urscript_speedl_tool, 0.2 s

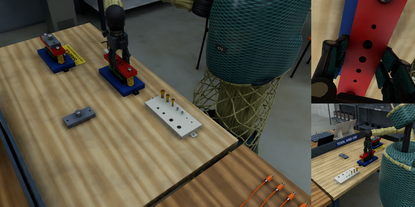R -164 704 1078, 0 100 0, 80 0 60, 56. Base. Camera 1632, 1 67 74, 100 -1 0

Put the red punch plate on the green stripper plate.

speedl(in_tool([0.003, -0.002, 0.009, -0.01, -0.02, 0.01]), a=5)
rq_move(94)
set_base([0.000, 0.000, 0.00])
